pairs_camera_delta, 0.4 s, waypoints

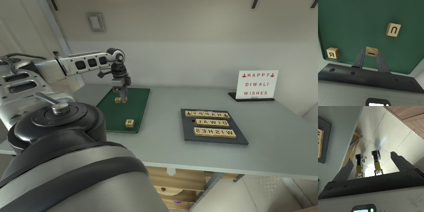R 344 142 153, 0 80 61, 61 48 -63, 110. L -187 -48 583, 0 80 61, 7 -60 79, 33. Base. Head 52 37. Camera 391, 0 -80 -61

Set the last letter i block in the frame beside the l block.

R: position x=+0 y=+0 z=+0 | L: position x=+87 y=+20 z=-27 rotation rx=+0.1 ry=+35.9 rz=+27.4 grip=-13 | base forward=+0 left=+0 turn_left=+0.0
